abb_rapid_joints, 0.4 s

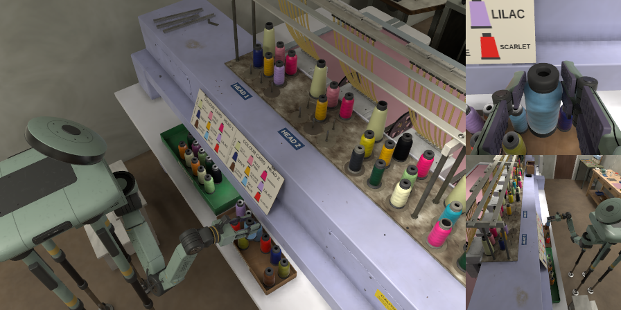R joints 97 45 -28 124 -105 87 -9, 581 -379 275, 94 -4 -33, -4 -100 0, 42. Torso joints 610. Base. Camera 184 -1057 1561, 31 59 -75, 85 -53 -7
MoveAbsJ [97.0,45.1,-28.3,124.1,-104.7,86.6,-8.6], vmax, fine, tool0;
g_MoveTo 42.0;
Set_torso [609.6];
Set_base [0.0,0.0,0.0];

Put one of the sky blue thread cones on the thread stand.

MoveAbsJ [90.6,57.5,-27.4,130.1,-107.1,88.1,11.0], vmax, fine, tool0;
g_MoveTo 19.7;
Set_base [0.0,-0.1,0.0];
